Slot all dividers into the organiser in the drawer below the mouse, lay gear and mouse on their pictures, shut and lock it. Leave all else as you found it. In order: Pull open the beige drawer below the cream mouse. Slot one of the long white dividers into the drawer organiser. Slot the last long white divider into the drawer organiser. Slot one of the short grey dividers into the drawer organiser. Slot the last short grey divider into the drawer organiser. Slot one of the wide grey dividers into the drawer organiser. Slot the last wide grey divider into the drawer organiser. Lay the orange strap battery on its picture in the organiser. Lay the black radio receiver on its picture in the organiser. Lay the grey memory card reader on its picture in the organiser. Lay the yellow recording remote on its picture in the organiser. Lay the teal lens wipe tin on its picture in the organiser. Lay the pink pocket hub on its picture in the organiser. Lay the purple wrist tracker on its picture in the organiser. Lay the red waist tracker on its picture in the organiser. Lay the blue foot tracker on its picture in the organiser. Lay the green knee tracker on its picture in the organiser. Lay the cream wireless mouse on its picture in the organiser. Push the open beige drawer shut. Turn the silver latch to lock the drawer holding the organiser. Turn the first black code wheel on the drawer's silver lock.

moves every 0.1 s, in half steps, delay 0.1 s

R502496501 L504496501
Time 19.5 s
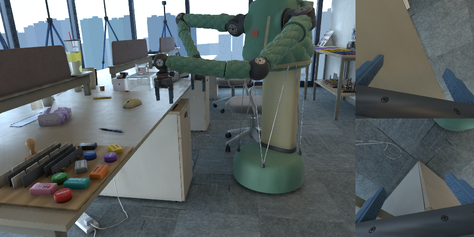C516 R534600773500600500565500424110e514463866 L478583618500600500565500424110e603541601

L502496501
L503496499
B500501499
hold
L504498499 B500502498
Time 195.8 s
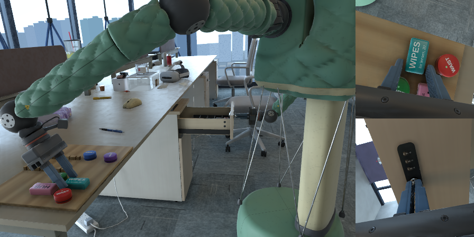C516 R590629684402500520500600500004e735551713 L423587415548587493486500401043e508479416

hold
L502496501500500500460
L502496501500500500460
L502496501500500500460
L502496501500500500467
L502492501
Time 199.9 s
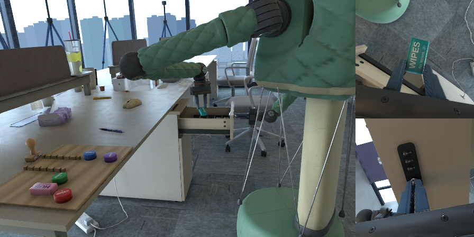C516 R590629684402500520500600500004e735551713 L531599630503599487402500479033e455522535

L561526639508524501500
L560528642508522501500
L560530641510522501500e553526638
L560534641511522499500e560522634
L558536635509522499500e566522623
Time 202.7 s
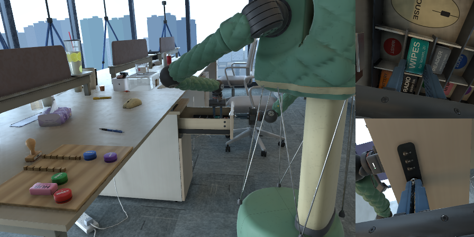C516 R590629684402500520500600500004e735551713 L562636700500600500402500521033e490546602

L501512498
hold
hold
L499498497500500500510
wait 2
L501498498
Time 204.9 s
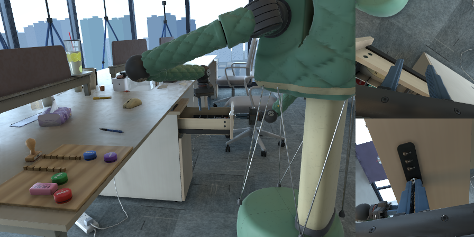C516 R590629684402500520500600500004e735551713 L532601633502599489402500482043e455523536

L432462351492476497500e491452326
L431464353492478497500e503448326
L429464352492476497500e517444322
L431466354492476497500e531442320
L430470356492478497500e544442325
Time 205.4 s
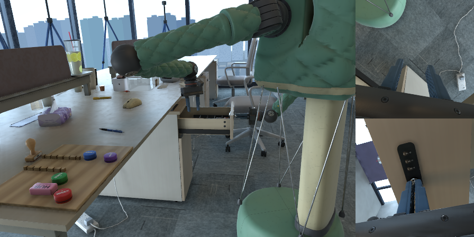C516 R590629684402500520500600500004e735551713 L514592596507598484408500461043e457509489

L429470358492478497500e557438331
L426470355493478496500
L426472355493476496500
L429474358493478496500
L428474358492478497500
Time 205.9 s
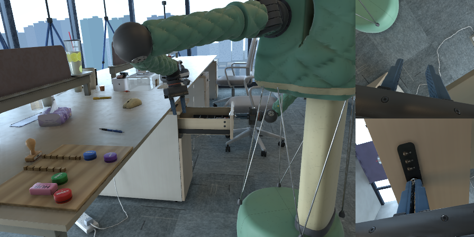C516 R590629684402500520500600500004e735551713 L495585559514597481418501443043e477494446

L427476359492478497500
L425476359493476496500
L424478361493476496500
L426480363495478496500e582468432
L424482361495478496500e579476442
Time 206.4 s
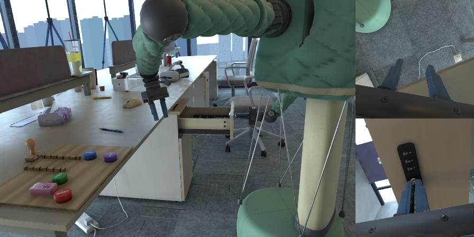C516 R590629684402500520500600500004e735551713 L476579523522595479431500428043e502481420

L424482363495478496500e568480453
L422484360493478496500e556484464
L423486365494478494500
L420488361496478494500
L422488366495478496500
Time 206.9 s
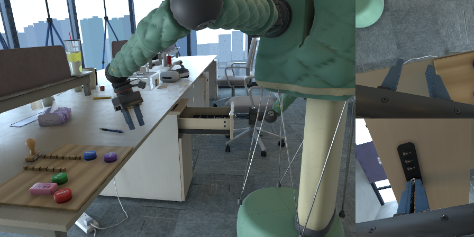C516 R590629684402500520500600500004e735551713 L455576487531593481447501415043e517476411

L419490365495478496500e508498496
L416492366496478494500e495508503
L414494366496478494500e485512508
L415496368496478494500
L415498370496478494500
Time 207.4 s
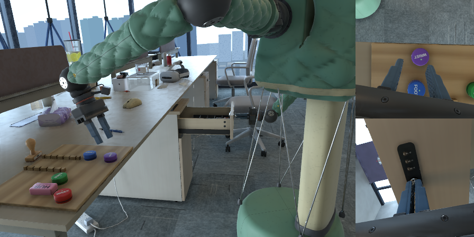C516 R590629684402500520500600500004e735551713 L434575452540591486465501406043e517477411

L414502372497478495500
L409504375497478495500
L412508380497478495500
L422508398495482496500
L438508420497486497500
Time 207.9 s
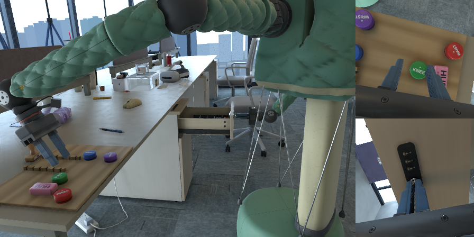C516 R590629684402500520500600500004e735551713 L411576419547588494485501401043e501482421

L455506445496492499500
L472504470498496499500
L487502487
hold
L501496503497500501500
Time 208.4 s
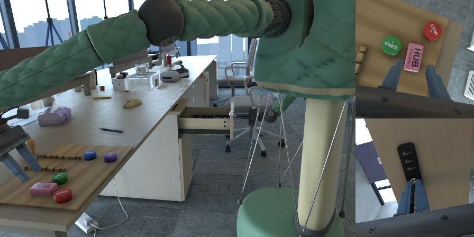C516 R590629684402500520500600500004e735551713 L403578408549587496491500400043e493486428

hold
hold
hold
hold
L504496501
L505496504
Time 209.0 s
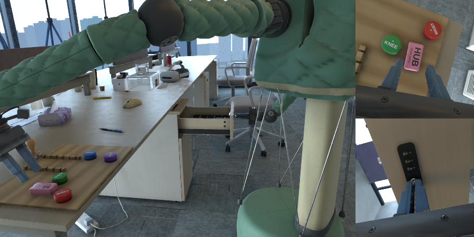C516 R590629684402500520500600500004e735551713 L402578409549587495491499400043e493486428

hold
L504496501
hold
hold
L504516499
L506536500
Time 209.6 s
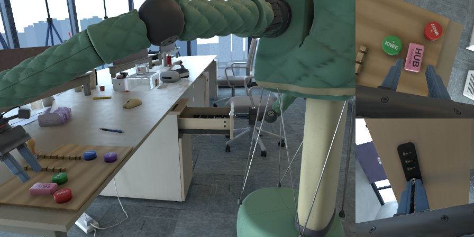C516 R590629684402500520500600500004e735551713 L403578409549587495491500400043e493486428

L506542502
L504534501
L502520501
L503504499502500501500
hold
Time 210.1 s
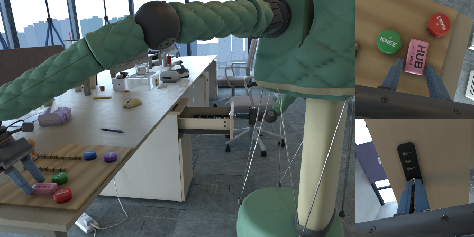C516 R590629684402500520500600500004e735551713 L403587409549587495491500400043e491488430

hold
L502496501500500500460
L502496501500500500460
L502496501500500500460
L502496501500500500466
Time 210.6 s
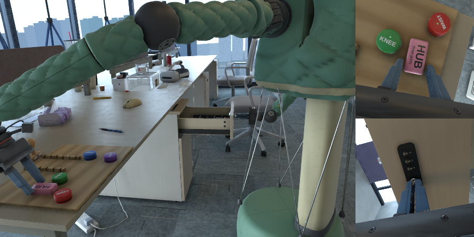C516 R590629684402500520500600500004e735551713 L403587409549587496491500400033e491488431

L504492501
L504474501
L506452506499502502500
L526430536499508502500
Re497502501 L551422574501514504500e573466438
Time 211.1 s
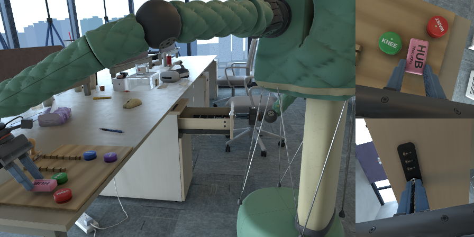C516 R590629684402500520500600500004e735551713 L403583410549587495490500400033e493486429

L573436611502520507500e583468435
L585460632503522505500e570478450
L587478643503522505500e554486463
L586488647504522506500
L586492651504522506500
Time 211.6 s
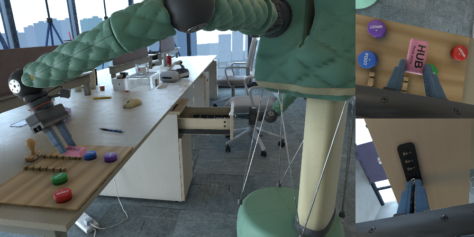C516 R590629684402500520500600500004e734551713 L422570440541590487472499404033e514478412

L584496651504522506500
L584500653505524504500e497504501
L583504654505524504500e484510509
L580504651504522506500e471512518
L581506656504522506500e460512525
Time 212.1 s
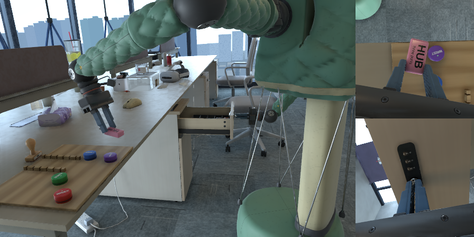C516 R590629684402500520500600500004e734551713 L443570478533592482453500412033e515478412

L580508658504524506500e447516533
L577512654505524504500e435522542
L576512656505524504500e423526554
L574512656507522504500
L574514658507522504500
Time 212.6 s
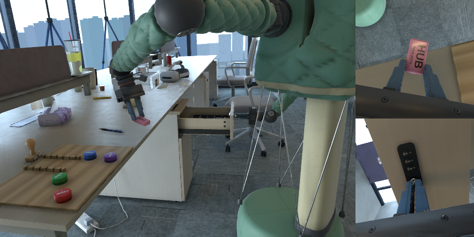C516 R590629684402500520500600500004e734551713 L460573513525594479437499422033e503481420

L571514653505522504500
L571516653505522504500
L569516652507522504500e399542618
L570518656507524504500
L568518656507524504500
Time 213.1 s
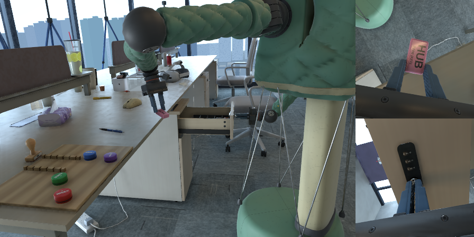C516 R590629684402500520500600500004e735551713 L480578557516596479421500438033e473493451

L566520655508522503500
L564520654508522503500e426550671
L564522654507522504500e436550677
L566524657507524504500e448550685
L564528656508524503500e464550684
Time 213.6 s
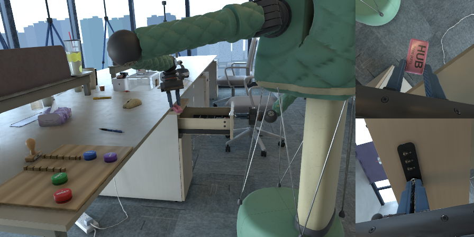C516 R590629684402500520500600500004e735551713 L497584598509598482410500456033e455506495

L562526656508522503500e477544682
L559528657508522503500e491542685
L559528657508524503500e503540678
L557530658508524501500e516540672
L555532658510522501500e527536665
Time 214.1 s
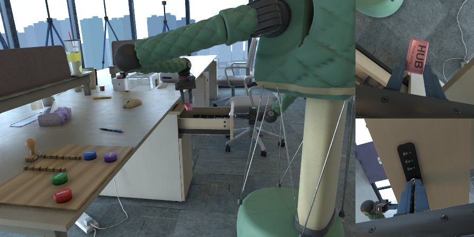C516 R590629684402500520500600500004e735551713 L511591634504599485404500473033e453515532

L553534657510522501500e537536660
L552534654510522501500e546532652
L552538654508524501500e555530649
L551540656508524501500e565528646
L549546656508522501500e574532639
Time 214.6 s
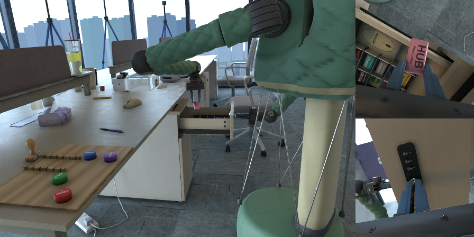C516 R590629684402500520500600500004e735551713 L525601675501600491400500493033e463523573

L545550654510522501500e583534631
L541554649510522501500e588534620
L537560641509522499500e595534614
L529568609506518500500
L518566573506514500500
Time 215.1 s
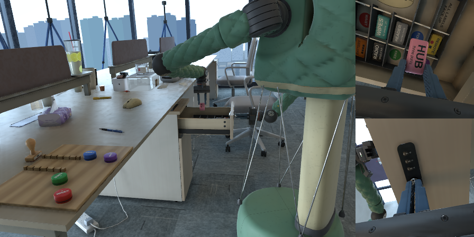C516 R590629684402500520500600500004e735551713 L538615715500600497401501513033e484530606

L504554537506508500500
L496540511
L492520497
hold
hold
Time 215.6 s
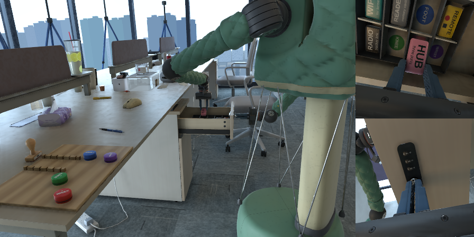C516 R590629684402500520500600500004e735551713 L541627725500600500402500520033e493537613

hold
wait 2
L496498494
hold
L497496495
hold
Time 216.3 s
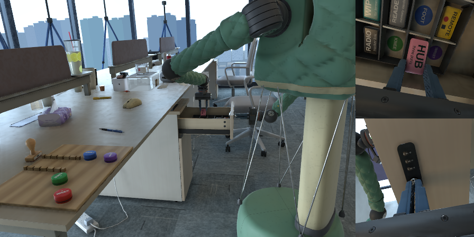C516 R590629684402500520500600500004e735551713 L540627724500600500402500520033e493537612

hold
L501512498500502500500
L500528500
L501538498e523518514
L501536498499500502500
L501532498
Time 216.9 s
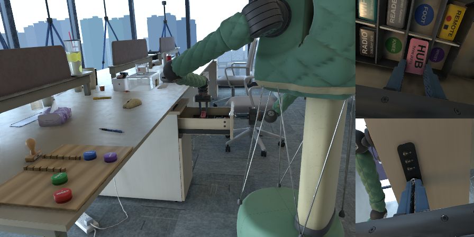C516 R590629684402500520500600500004e735551713 L540634724500600500402500521033e495539613

L501524498
L499510497
hold
hold
L501498498
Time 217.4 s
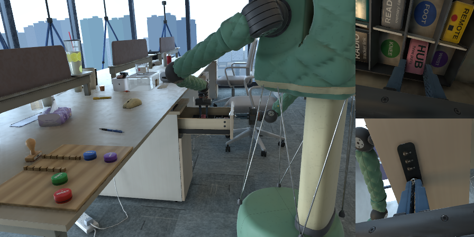C516 R590629684402500520500600500004e735551713 L540638725500600499402500521033e496541613

hold
L501498498500500500510
L501498498500500500509
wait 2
L499486497
L499466497
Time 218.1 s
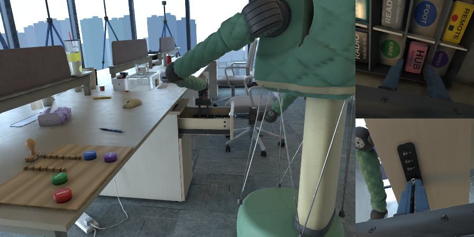C516 R590629684402500520500600500004e735551713 L540638724500600499402500521042e496541613

L494440481
L487422449503498499500e445466463
L476416414
L469426391500496500500
L465434377
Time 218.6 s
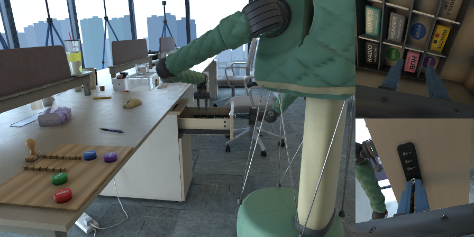C516 R590629684402500520500600500004e735551713 L536621710500600501402499519042e481533600

L465444372498496499500e427470402
L464450370498496499500e432468399
L464452370498496499500e439470393
L462456367498496499500e443474386
L462458369e450474384
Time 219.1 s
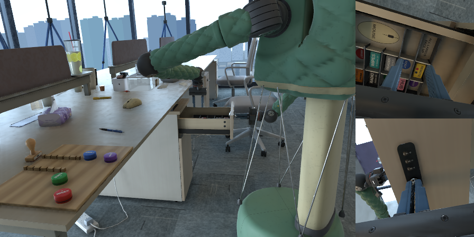C516 R590629684402500520500600500004e735551713 L526608678500600500401500516042e463525572

L460460368498496499500e456472380
L460460368e464472376
L460464368498496499500e469470372
L460466368e476470370
L458466368500496500500e483466363
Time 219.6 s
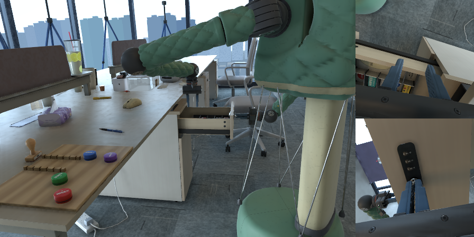C516 R590629684402500520500600500004e735551713 L516598644500600500401500513042e453517538

L457468370500496500500e490464360
L456468367498496499500e500462356
L456470367498496499500e508462351
L457472370e517460350
L455474369500496500500
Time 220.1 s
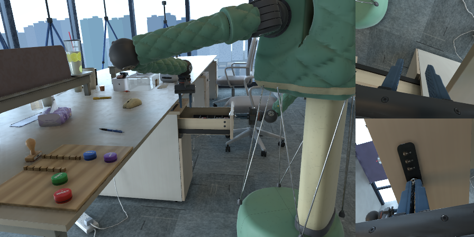C516 R590629684402500520500600500004e735551713 L506592615500600500400500510042e453509508

L454472366
L455476369498496499500
L457476372498496499500
L455478371
L453478368499496502500
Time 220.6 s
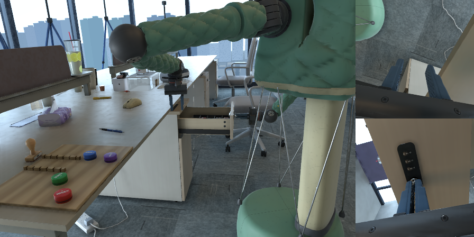C516 R590629684402500520500600500004e735551713 L493585578500600500400500506042e469496459

L453478368
L453480368500496500500
L453482370498496499500
L453484370498496499500
L453484375500496500500e605466408
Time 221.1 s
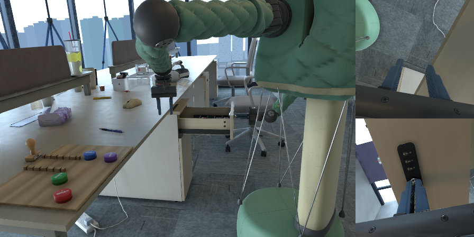C516 R590629684402500520500600500004e735551713 L480581544500600500400500503042e496484426

L452484374499496502500e605472419
L451486370499496502500e606474430
L449488369500496500500e601472439
L449490369500496500500e592478451
L449490375e578478463
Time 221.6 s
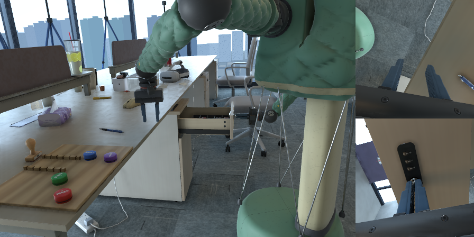C516 R590629684402500520500600500004e734551713 L467578511500600501400500500042e523477408

L448492373497496501500e572482467
L448494373e564484473
L448494373500496500500e556488479
L445496374500496500500e541488486
L444500372499496502500e533494490
